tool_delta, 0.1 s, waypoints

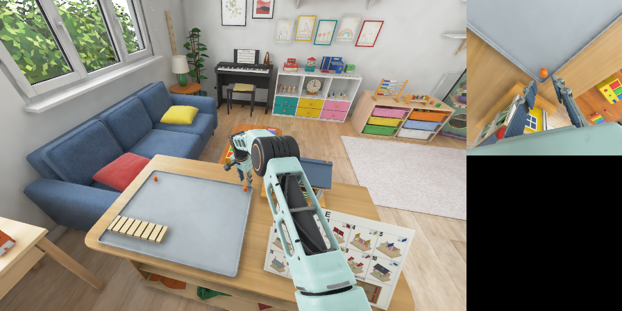R 64 715 673, 15 98 13, -73 1 68, 39. Base. Camera 810, 0 63 77, 100 0 0

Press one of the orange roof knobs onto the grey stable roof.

R503501521499499500500 B500500500
